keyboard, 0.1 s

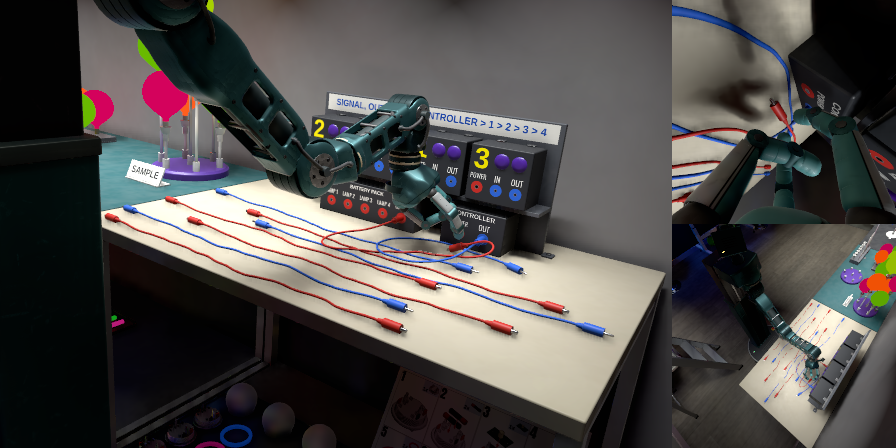R 245 325 1055, 69 73 -4, 73 -69 -5, 32, tips 0 30 107, 19 11 153, -19 11 152. Base. Camera 367, 2 29 96, 100 -8 0

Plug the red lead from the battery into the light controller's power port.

> d1 f1 s1 x1
